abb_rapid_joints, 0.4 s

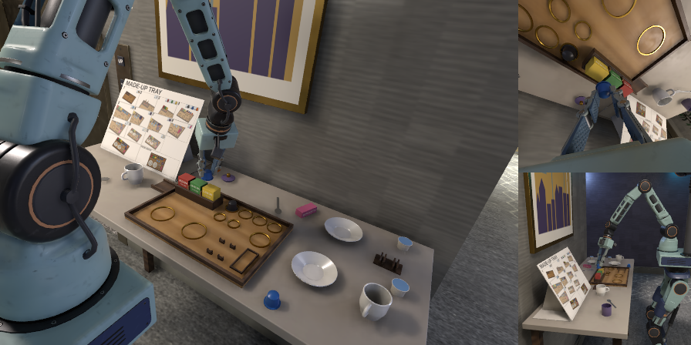R joints -14 28 -7 119 57 27 -99, 512 161 121, 24 36 -90, -84 55 0, 26. Torso joints 411. Base. Camera -70 -339 521, 77 43 -46, 53 -84 10
MoveAbsJ [-14.2,28.2,-7.1,118.6,56.7,26.9,-98.5], vmax, fine, tool0;
g_MoveTo 25.7;
Set_torso [410.7];
Set_base [0.0,0.0,0.0];

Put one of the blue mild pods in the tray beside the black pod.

MoveAbsJ [-3.4,31.2,-10.2,116.4,56.2,34.1,-111.2], vmax, fine, tool0;
g_MoveTo 22.0;
